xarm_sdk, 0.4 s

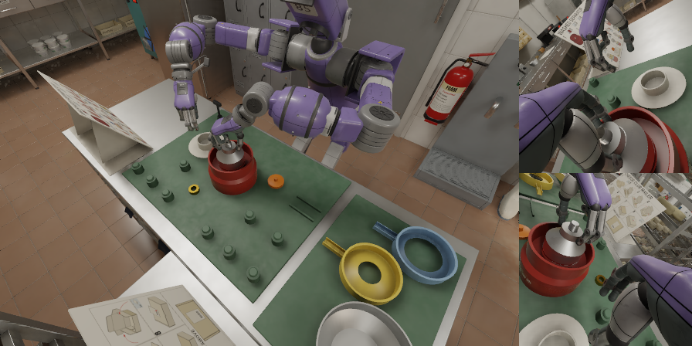R 528 -217 1032, 0 1 -100, 72 69 0, 50, tips 15 14 124, 24 79 126, 6 79 125, -10 40 66. L 534 -40 1026, 3 -1 -100, -49 87 -3, 45, tips 16 -16 124, 24 -77 125, 7 -77 125, -10 -43 56. Base. Camera 892 434 1585, -46 -44 -77, -66 75 -4
right.set_servo_cartesian([527.5, -216.6, 1032.3, 179.8, -0.3, 133.7])
right.set_gripper_position(439)
right.move_thumb(14.9, 14.3, 124.4)
right.move_index(24.0, 78.7, 125.5)
right.move_middle(6.4, 79.2, 125.2)
right.move_ring(-10.1, 40.1, 65.6)
left.set_servo_cartesian([534.1, -39.9, 1025.5, -178.6, 1.3, -150.6])
left.set_gripper_position(401)
left.move_thumb(15.7, -16.3, 124.3)
left.move_index(23.8, -76.5, 125.4)
left.move_middle(6.6, -76.6, 125.4)
left.move_ring(-10.0, -42.8, 55.6)
base.move(0.0, 0.0, 0.0)

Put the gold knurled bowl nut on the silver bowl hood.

right.set_servo_cartesian([578.1, -176.5, 993.9, 179.6, -0.2, 137.7])
right.set_gripper_position(442)
right.move_thumb(14.9, 14.0, 124.4)
right.move_index(24.0, 78.9, 125.5)
right.move_middle(6.3, 79.3, 125.1)
right.move_ring(-10.1, 40.1, 65.7)
left.set_servo_cartesian([537.4, -26.3, 1050.5, -178.0, -9.6, -143.6])
left.set_gripper_position(551)
left.move_thumb(14.7, -7.9, 124.3)
left.move_index(23.8, -85.5, 125.4)
left.move_middle(6.6, -85.6, 125.4)
left.move_ring(-10.0, -40.5, 64.1)
base.move(-0.1, 0.0, 0.0)
